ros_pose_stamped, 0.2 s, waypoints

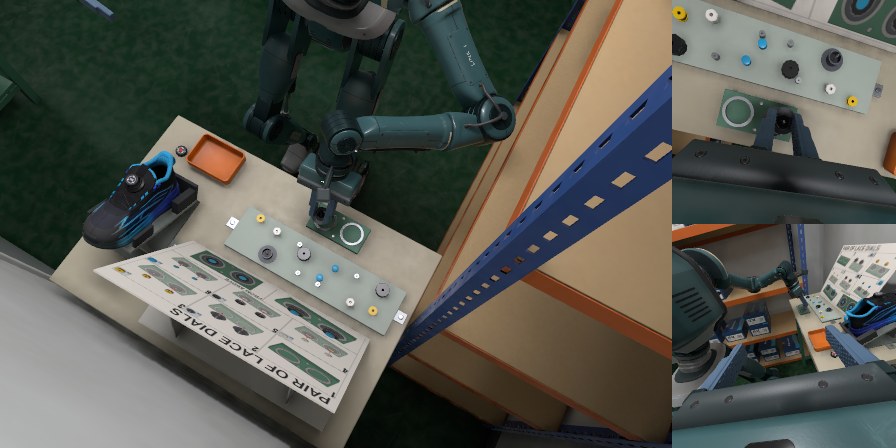R 325 -237 247, 6 97 -22, 100 -6 2, 110. L 467 273 60, 40 3 -91, 5 -100 0, 22. Base. Camera 778 473 1015, -30 -16 -94, -50 87 1
right_pose: {position: {x: 0.3246, y: -0.2368, z: 0.2468}, orientation: {x: -0.564, y: -0.540, z: -0.460, w: 0.423}}
right_gripper: {position: 0.1100}
left_pose: {position: {x: 0.4672, y: 0.2731, z: 0.0602}, orientation: {x: -0.978, y: -0.026, z: -0.207, w: 0.008}}
left_gripper: {position: 0.0221}
base: {forward: 0.0000, left: 0.0000, turn_left: 0.000}

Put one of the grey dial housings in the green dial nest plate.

right_pose: {position: {x: 0.3246, y: -0.2367, z: 0.2468}, orientation: {x: -0.564, y: -0.540, z: -0.460, w: 0.422}}
left_pose: {position: {x: 0.4605, y: 0.2808, z: 0.0462}, orientation: {x: -0.978, y: -0.028, z: -0.208, w: 0.007}}
left_gripper: {position: 0.0162}
base: {forward: -0.0001, left: -0.0004, turn_left: 0.000}
